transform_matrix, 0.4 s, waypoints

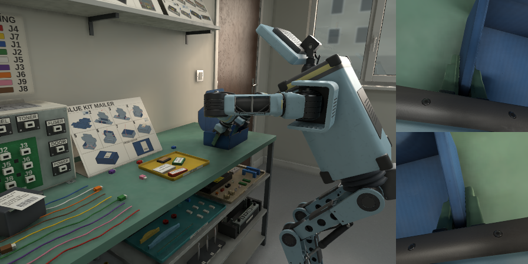R 544 -111 22, 44 1 -90, 3 -100 0, 11. L 541 123 26, 46 1 -89, 4 -100 1, 9. Base. Camera -158 1274 441, 56 -79 -26, -82 -58 0
right matrix: 0.897 0.025 0.442 0.544 0.023 -1.000 0.011 -0.111 0.442 0.000 -0.897 0.022; gripper: 0.011
left matrix: 0.886 0.036 0.463 0.541 0.035 -0.999 0.010 0.123 0.463 0.008 -0.886 0.026; gripper: 0.009
base: 0.000 0.000 0.000

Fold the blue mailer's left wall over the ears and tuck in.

right matrix: 0.893 0.028 0.449 0.545 0.025 -1.000 0.012 -0.110 0.449 0.000 -0.894 0.016; gripper: 0.010
left matrix: 0.889 0.036 0.456 0.542 0.034 -0.999 0.012 0.122 0.456 0.005 -0.890 0.015; gripper: 0.013
